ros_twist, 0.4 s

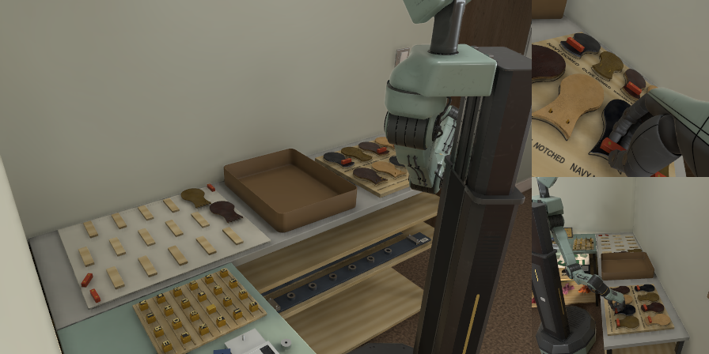R -140 -634 54, 0 0 -100, 54 -84 0, 8, tips 19 42 148, 31 68 149, 8 70 149, -14 52 67. Base. Camera 403 1116 879, 4 -89 -45, -100 -4 -2

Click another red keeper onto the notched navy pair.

twist: {linear: {x: -0.001, y: 0.000, z: -0.015}, angular: {x: 0.00, y: 0.00, z: 0.00}}
gripper: {position: 0.000}
thumb: {thumb_x: 0.000, thumb_y: 0.000, thumb_z: 0.000}
index: {index_x: 0.000, index_y: 0.000, index_z: 0.000}
middle: {middle_x: 0.000, middle_y: 0.000, middle_z: 0.000}
ring: {ring_x: 0.000, ring_y: 0.000, ring_z: 0.000}
cmd_vel: {linear: {x: 0.000, y: 0.000}, angular: {z: 0.000}}
